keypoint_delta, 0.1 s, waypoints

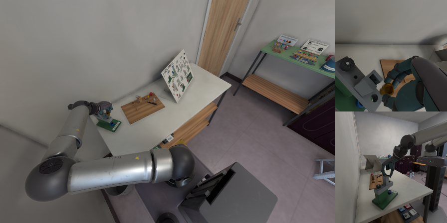R -403 657 479, 2 100 3, 12 -3 99, 18, tips 14 31 124, 24 64 125, 6 63 125, -11 43 56, -22 42 51. Base. Camera 805, 0 80 60, 100 0 0

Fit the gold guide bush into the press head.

R490511485503500517503500485t502513495i498491497m500493498r500500500l501499501 B500500500
